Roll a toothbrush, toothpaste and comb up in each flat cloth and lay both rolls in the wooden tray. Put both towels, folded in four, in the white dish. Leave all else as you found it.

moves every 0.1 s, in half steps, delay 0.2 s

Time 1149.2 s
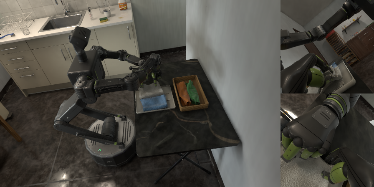C541 R494746550500582443500557582011t515534625i524561626m506559626r490540566l478539559e459689493 L467742546500568427500573568002t515464626i524448626m508447627r490457556l478459551e421733653

R499498501t500506499i500493499m500494499
Rt500507499i500493499m500494499
R499498499t500502499i500494499m500493499
Ri499493499m499493499
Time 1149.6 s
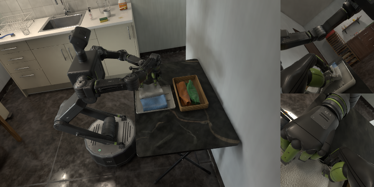C541 R494746550500582443500557582003t515536625i524554626m507555626r490540566l478539559e459689493 L467742546500568427500573568002t515464626i524448626m508447627r490457556l478459551e421733653

Rt500508498i498496499m499496498
Rt501514496i498496498m499495497r500500498l501500499
Rt501519495i498494498m499494496r500500497l501500497
Rt502519494i498493497
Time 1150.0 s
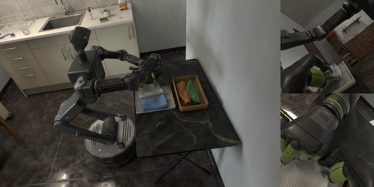C541 R494746550500582443500557582003t515534626i524551626m506552627r490540566l478539559e459689493 L467742546500568427500573568002t515464626i524448626m508447627r490457556l478459551e421733653

Rr500500497
Rr500500497l501500498
Rl501500498
Rr500500497l500500498
